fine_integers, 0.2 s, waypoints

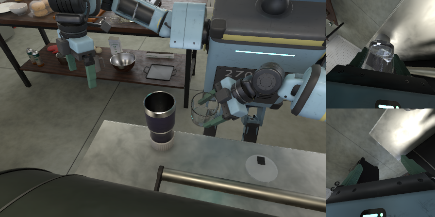R 332 -522 280, 13 -9 -99, 56 83 0, 110. L 304 -153 159, 1 -68 -73, 90 33 -29, 73. Camera 778 -162 652, -68 -18 -71, -22 97 -4
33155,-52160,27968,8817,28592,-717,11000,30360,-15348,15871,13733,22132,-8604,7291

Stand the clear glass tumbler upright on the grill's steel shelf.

33158,-52132,27992,8819,28590,-733,11000,34065,-12249,13668,13028,21644,-6988,6305
